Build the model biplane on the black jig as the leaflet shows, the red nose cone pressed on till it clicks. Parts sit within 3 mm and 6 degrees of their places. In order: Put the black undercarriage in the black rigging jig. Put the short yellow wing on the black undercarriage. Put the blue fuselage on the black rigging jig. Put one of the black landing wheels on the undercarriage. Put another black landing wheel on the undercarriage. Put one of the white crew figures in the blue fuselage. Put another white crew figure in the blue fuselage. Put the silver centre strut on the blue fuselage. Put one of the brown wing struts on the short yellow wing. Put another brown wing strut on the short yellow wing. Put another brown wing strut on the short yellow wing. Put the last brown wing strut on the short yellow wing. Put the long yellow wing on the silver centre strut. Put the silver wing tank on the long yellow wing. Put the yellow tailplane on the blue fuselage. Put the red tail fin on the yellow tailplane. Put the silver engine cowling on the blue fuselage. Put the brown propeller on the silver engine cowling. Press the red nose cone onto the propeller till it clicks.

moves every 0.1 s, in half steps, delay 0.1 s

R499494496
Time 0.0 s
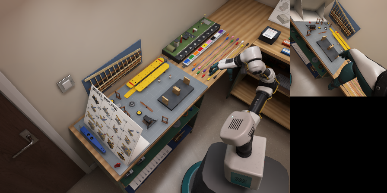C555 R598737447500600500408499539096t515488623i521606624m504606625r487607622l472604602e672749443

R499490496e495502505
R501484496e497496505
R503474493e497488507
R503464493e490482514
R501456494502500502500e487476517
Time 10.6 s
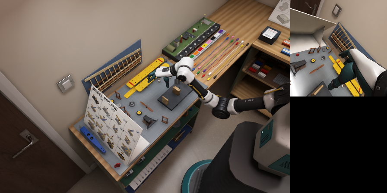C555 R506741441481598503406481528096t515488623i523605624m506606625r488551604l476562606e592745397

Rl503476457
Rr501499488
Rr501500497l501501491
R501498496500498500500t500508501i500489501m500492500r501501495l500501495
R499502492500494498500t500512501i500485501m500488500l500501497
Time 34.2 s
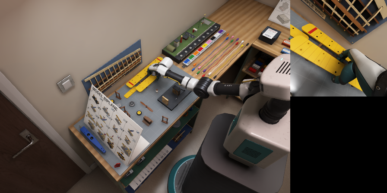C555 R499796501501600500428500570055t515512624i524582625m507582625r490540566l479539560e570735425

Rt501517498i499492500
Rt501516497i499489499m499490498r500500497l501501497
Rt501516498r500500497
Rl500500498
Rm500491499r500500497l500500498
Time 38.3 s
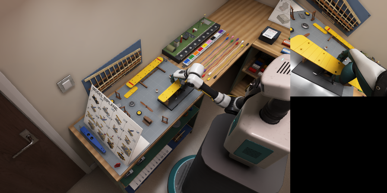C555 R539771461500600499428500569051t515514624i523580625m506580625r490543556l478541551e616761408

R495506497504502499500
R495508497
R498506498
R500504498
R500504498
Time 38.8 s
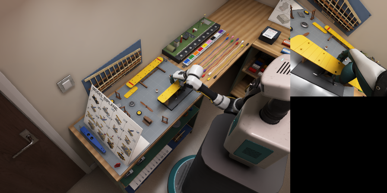C555 R538773461500600501428499569051t515514624i523580625m506580625r490543556l478541551e615761405

R500504498
R500504498
R500506498
R500508498
hold
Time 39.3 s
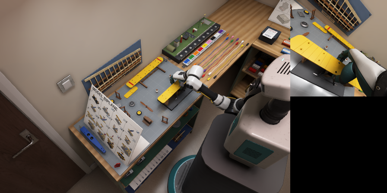C555 R538774462500600502428499569051t515514624i523580625m506580625r490543556l478541551e616761405

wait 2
R500500498
R500496498
R500490498
R500486498
hold
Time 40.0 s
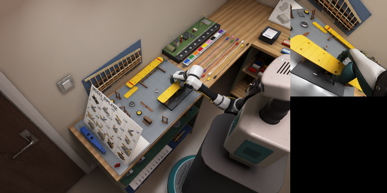C555 R538773462500600501428499570051t515514624i523580625m506580625r490543556l478541551e615761406

hold
hold
R497496496
hold
Rt500518497m500492498
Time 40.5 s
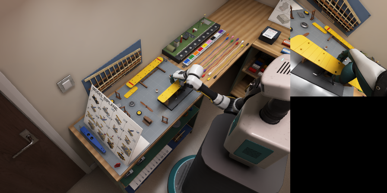C555 R538772461500600501428499570051t515514624i523580625m506580625r490543556l478541551e615761406

hold
hold
R502498498
R502500498500502498500
R502502498
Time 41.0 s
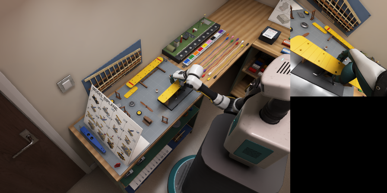C555 R538772461500600501428500570051t514514624i523580625m506580625r490543556l478541551e615761406

R500504498
R500504498
R500506498
R500504498
R500504498
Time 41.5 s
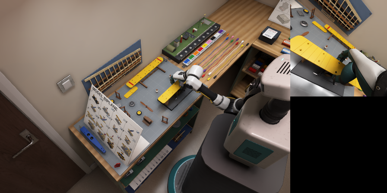C555 R538774461501600501429500570051t514514624i523580625m506580625r490543556l478541551e615761405

hold
Rt502518497
hold
hold
R500504498
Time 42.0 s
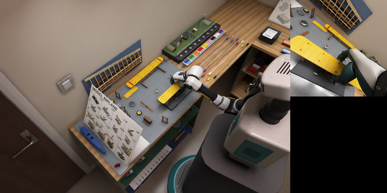C555 R538775461501600501429500570051t515514624i523580625m506580625r490543556l478541551e615762405

R498514498
R498520498
R500520498
R500514498
hold
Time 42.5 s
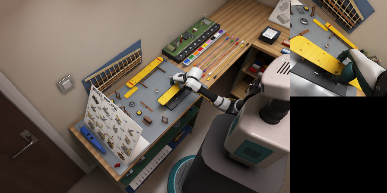C555 R538779462501600501429500570051t515514624i523580625m506580625r490543556l478541551e617762403

R498500498
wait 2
Rt501509499i500496499m500496499
Rt501500500i500500501m500500501
Rt500498500i500502500m500502500
Rt500496500i500504500m500504500
Ri500504500m500504500
Rt500497500
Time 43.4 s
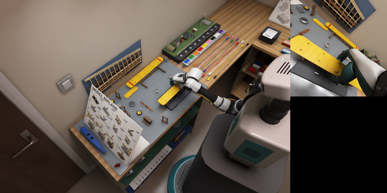C555 R538780462501600501429500570059t515510624i524584625m506584625r490543556l478541551e616762403

Ri500501500m500501500r500499502l500499502
Rr500498506l500499503
R499496496r500499504l501497504
R499490496r500497504l501499505
R500482498r500498504
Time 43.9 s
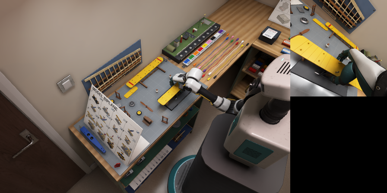C555 R538779461501600501429500570061t515508624i524585625m506585625r490541561l479539555e616762403

R500470500
R500466498l500500502
R498468498r500500502
R498478498
R500488498r500501501l500500501
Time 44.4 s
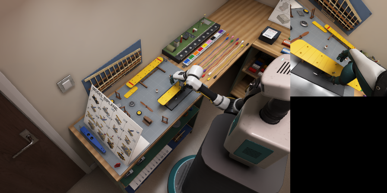C555 R538773462501600501429500570061t515508624i524585625m506585625r490539565l478539559e615761405

Rr500501501
hold
hold
R500494502500504502500t500505500i500495500m500495500
R501488508499508504500
R505478515499514506500t500505500i500495500m500495500
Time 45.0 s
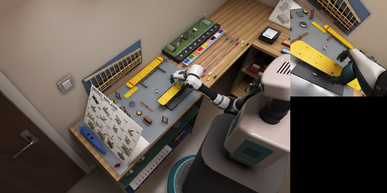C555 R539772462500600500430499572055t515512624i524581625m506581625r490540566l478539560e615761406

R508472523498520509500i500499500m500499500
R512464530496528511500t501508499i500496499m500496499r500500499l501500499
R513456536494534513500t500502500i500498500m500498500r499500500l501500500
R513450538495536515500t501508499i500495499m500495499r500500498l501500498
R513448538497536517500t500497501i500501501m500501501r500500501l500500501
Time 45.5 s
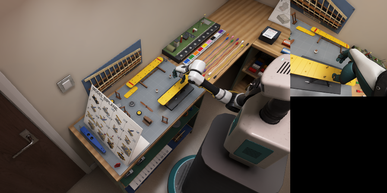C555 R541763470489599498449497586044t515518624i524577625m506577625r490540565l479539559e619757416

R513448538497536519500
R513446536497536519500r500500501l500500501
R514446534497536519500t500498500i500501500m500501500
R514442534497536519500
R514442534498536521500
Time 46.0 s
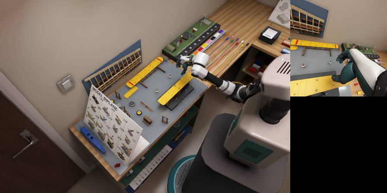C555 R544751480473596501479493597049t515515625i524578626m506578626r490540566l479539560e625750427

R514440532498536521500
R514440530498534523500
R514438530500534522500
R515440528500534522500
R515438526500534524500
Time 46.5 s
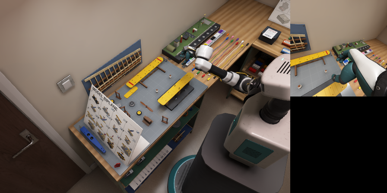C555 R547736488456590510509494599049t515515625i524579626m506578626r490540566l479539560e630741438

R515436526500532524500
R515436524500532524500
R514434522503532526500
R514436520503532526500
R516436519503530526500
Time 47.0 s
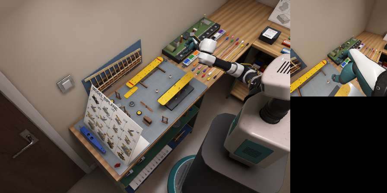C555 R551721495443578524537498593049t515515625i524579626m506578626r490540566l479539560e634730446

R515438517503528526500
R513444514502524524500
R510454508502520520500
R505464505503516514500
R502474502501510508500
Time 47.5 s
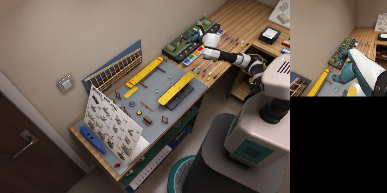C555 R555708499435566537554505584049t515515625i524579626m506578626r490540566l479539560e640718452

R496488501501506504500
hold
hold
hold
R497496496
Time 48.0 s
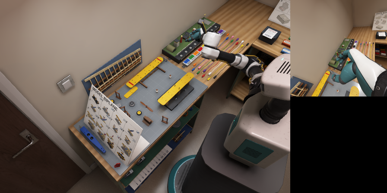C555 R555707500435565539556506583049t515515625i524579626m506578626r490540566l479539560e637721451

hold
hold
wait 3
B502503501
B504508502
B507515504
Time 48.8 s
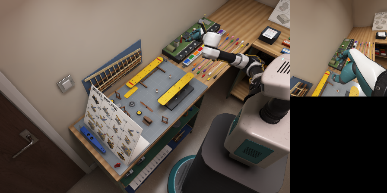C555 R555707500435565539556506583049t515515625i524579626m506578626r490540566l479539560e636720451

B510522505
B514528507
B516534509
B519539510
B521545511
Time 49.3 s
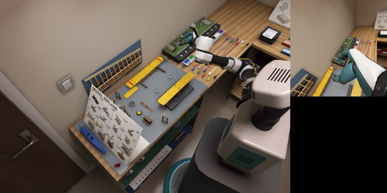C555 R539707489434565537554506584049t515515625i524579626m506578626r490540566l479539560e619721442

B524550513
B525554514
B527558515
B529561516
B530564516
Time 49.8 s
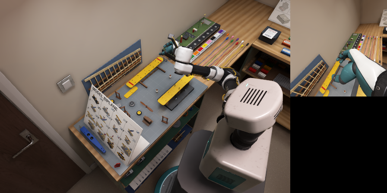C555 R507707469432565534549506587049t515515625i524579626m506578626r490540566l479539560e589721424

B531565516
B532567517
B533569518
B532570518
B532570518
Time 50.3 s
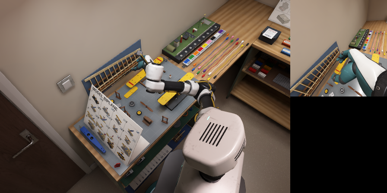C555 R468707440430565530544506590049t515515625i524579626m506578626r490540566l479539560e553720400

B532568518
B531566517
B530564516
B530563516
B528560515
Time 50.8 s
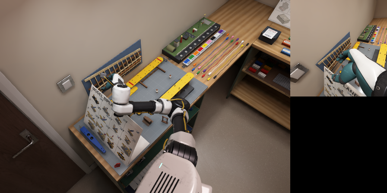C555 R431707409429565526538506592049t515515625i524579626m506578626r490540566l479539560e519720375

B526556514
B524551513
B522546512
B520541511
B517536510
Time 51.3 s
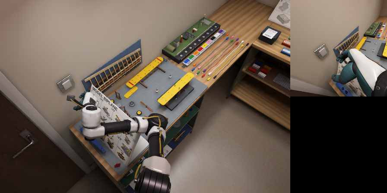C555 R404707383427565522534506594049t515515625i524579626m506578626r490540566l479539560e495720355

B514529508
B511524506
B509518504
B506512503
hold
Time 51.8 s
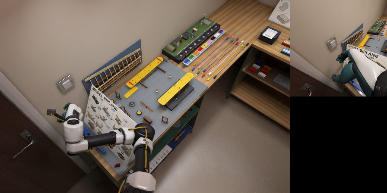C555 R391707370427565521532506595049t515515625i524579626m506578626r490540566l479539560e484720345

hold
hold
hold
hold
hold
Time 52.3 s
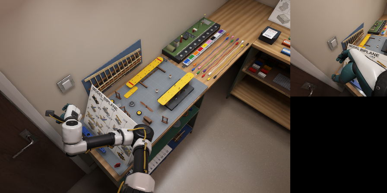C555 R391707370427565520532506595049t515515625i524579626m506578626r490540566l479539560e483720345

hold
hold
hold
hold
hold
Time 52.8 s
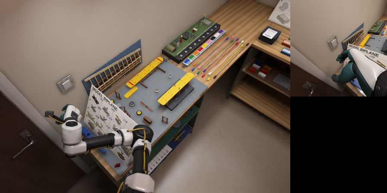C555 R391707369427565520531506595049t515515625i524579626m506578626r490540566l479539560e483720345

hold
hold
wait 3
R498506498499502496500
R496516499499504492500
R494534501498506488500
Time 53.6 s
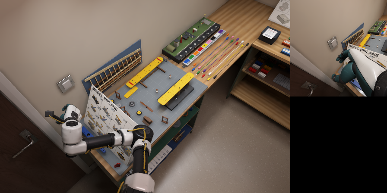C555 R391708370428566521532506594049t515515625i524579626m506578626r490540566l479539560e480726342

R494548503495510483500
R497566507493514475500
R499578508493516471500
R500590510492518467500
R500592512492518467500
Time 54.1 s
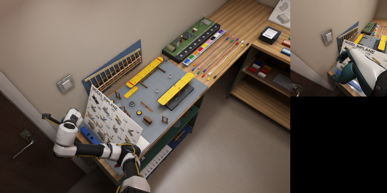C555 R391724372444579523542504590049t515515625i524579626m506579626r490540566l479539560e463742326

R500592512492518467500
R500592512492518467500
R500592512492520467500
R501592514492520467500
R501592514491518465500
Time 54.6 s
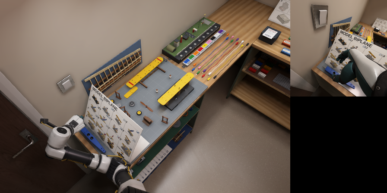C555 R392748375473593523556496582049t515515625i524579626m506579626r490540566l479539560e452747314

R501592514492518467500
R501592514492518467500
R503590514492518469500
R504582511493514473500
R506570509496512478500
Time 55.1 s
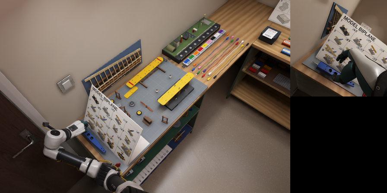C555 R393772379504598518565484574049t515515625i524579626m506579626r490540566l479539560e441743309

R505556507497508484500
R505540505498506490500
R504524501
R504512499
hold
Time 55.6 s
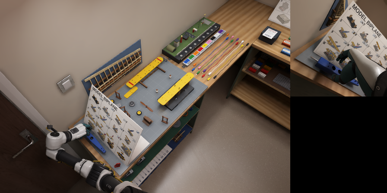C555 R394784381515598515568479571049t515515625i524579626m506579626r490540566l479539560e435740308

R502498498
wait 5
R504494497
hold
hold
hold
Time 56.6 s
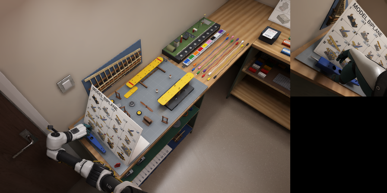C555 R394784381514598515568479571049t515515625i524579626m506579626r490540566l479539560e436740308

R506506497500502500500
R512514498
R514524499500502500500
R513528502500502500500
R511530502
R506526501
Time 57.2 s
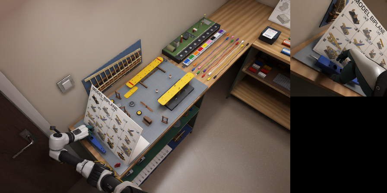C555 R396790382515598515569479570049t515515625i524579626m506579626r490540566l479539560e436741308

R504522501
R504516499
R504508499
hold
hold
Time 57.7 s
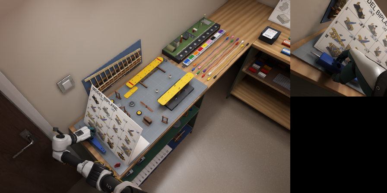C555 R397795383515598515569479570049t515515625i524579626m506579626r490540566l479539560e436740308

hold
Rt500512500i500488500m500488500
hold
Rt500512500i500488500m500488500
Rt500500499i500498499m500499499
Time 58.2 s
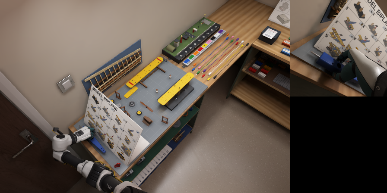C555 R397795383515598515569479570032t515523625i524569626m507569626r490540566l479539560e436740308

Rt500509498i499496499m500496498r500500499l500500499
Rt501518495i499492497m499492496r500500497l500500497
Rt502525493i499489497m499489496l501500497
Rt502523493i499489497r500500497
Rt502523493i498489497r500500497l501501498
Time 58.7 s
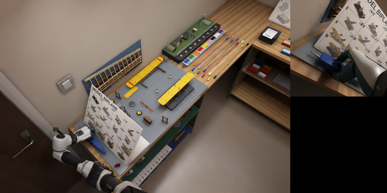C555 R397795383515598515569479570029t515524624i524568625m506568625r490540563l479539557e436740308

Rl501500498
Rr500500497l500500498
Ri499488497r500500497l500500498
hold
Rr500501497l500501498
R502492498
R501488496
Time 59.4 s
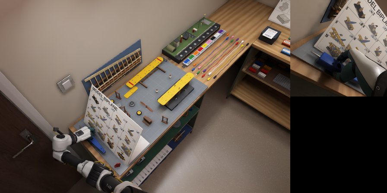C555 R397795383515598515569479570029t515524624i524568625m506568625r490540558l479540553e436740308

R499478496r499501499l500501499
R499468494498498500500
R499456492496494501500
R500448490494488501500r500502499l500501499
R500440490492480503500
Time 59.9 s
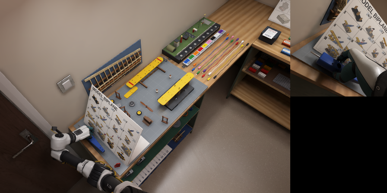C555 R396789382514598513567481572029t515524624i524568625m506568625r490541557l478542552e439742309

R501436492489474504500
R502434491487468505500
R504434489485464505500
R506436489483462505500
R504436489483460505500
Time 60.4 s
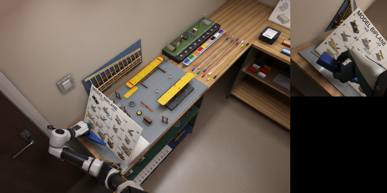C555 R396774379508600506547491588029t515524624i524568625m506568625r490543556l478542551e449746313

R504436489483460505500
R504436489483462505500
R504438491483464505500
R504436491483462505500
R504436489485462505500
